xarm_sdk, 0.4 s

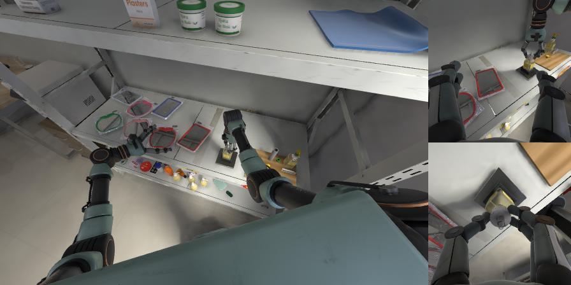R 562 -218 135, 0 0 -100, -98 -22 0, 27, tips 0 -23 146, 12 21 147, -12 22 146. L 599 122 281, 42 -87 -25, -91 -40 -14, 126, tips 0 75 145, 12 -74 147, -12 -74 147. Base. Camera 125 -18 833, 57 -15 -81, -25 -97 0
right.set_servo_cartesian([562.0, -218.0, 134.7, 179.9, -0.1, -77.2])
right.set_gripper_position(184)
right.move_thumb(0.0, -22.7, 145.6)
right.move_index(11.5, 21.4, 146.6)
right.move_middle(-11.5, 22.1, 146.4)
left.set_servo_cartesian([599.0, 121.9, 281.4, -151.4, -73.5, -94.0])
left.set_gripper_position(850)
left.move_thumb(0.0, 75.2, 145.4)
left.move_index(11.5, -74.1, 146.5)
left.move_middle(-11.5, -74.1, 146.5)
base.move(0.0, 0.0, 0.0)

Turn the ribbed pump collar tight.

right.set_servo_cartesian([562.1, -217.5, 134.8, 179.8, -0.1, -59.8])
right.set_gripper_position(243)
right.move_thumb(0.0, -26.8, 145.6)
right.move_index(11.5, 25.9, 146.7)
right.move_middle(-11.5, 27.5, 146.5)
left.set_servo_cartesian([599.1, 122.0, 281.3, -151.2, -73.5, -94.2])
